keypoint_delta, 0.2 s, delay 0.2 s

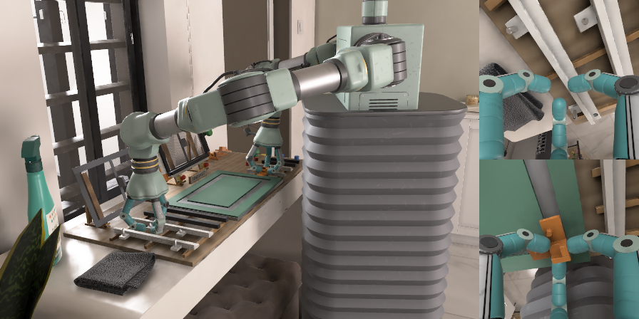R 68 452 1384, -12 99 -4, 94 13 31, 22, tips 0 -20 132, 16 9 132, -16 9 132. L -222 454 970, 0 100 0, 43 0 90, 23, tips 0 20 133, 17 -10 132, -17 -10 132. Base. Camera 504, -1 28 96, 100 3 0

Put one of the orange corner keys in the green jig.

R504515493513502505485498495t500506497i491495494m510494493 L500500501502500503498500495i500500500m500500500 B500500500
